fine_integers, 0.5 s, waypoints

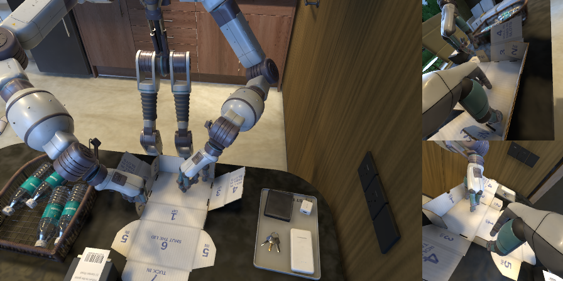R 715 50 92, -13 2 -99, 13 99 0, 5, tips 21 40 153, 24 76 155, 9 54 93. L 585 226 22, -1 0 -100, -61 80 0, 46, tips 22 -12 154, 21 -103 154, 8 -54 91. Base. Camera 1261 336 910, -72 -5 -70, -7 100 0
71549,4985,9190,-1942,-30007,-144,477,2140,3985,15332,2368,7564,15493,850,5441,9301,58542,22619,2248,10034,-29696,-12,4573,2155,-1234,15353,2051,-10276,15385,833,-5418,9070,0,0,0

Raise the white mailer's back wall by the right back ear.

71967,5136,6194,-1724,-30022,-131,0,2194,4605,15150,2453,6996,15349,851,5443,9067,58278,22690,556,9941,-29674,-11,4704,2082,-1166,15379,2127,-10449,15428,835,-5420,9083,5,-4,-1
